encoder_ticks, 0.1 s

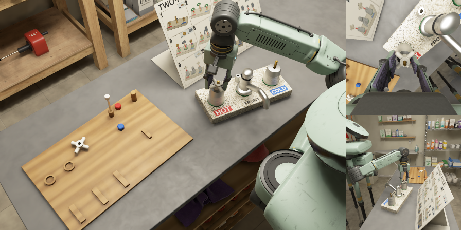R joints 91 107 -64 112 116 -106 100, 567 -203 116, 0 0 -100, -95 -32 0, 38. Torso joints 581. Base. Camera 172 435 943, 40 -44 -80, -75 -66 -1
3082,3263,1316,3325,3370,842,3189,38,581,0,0,2048

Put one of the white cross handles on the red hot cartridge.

3082,3258,1312,3328,3366,846,3190,28,581,0,0,2048
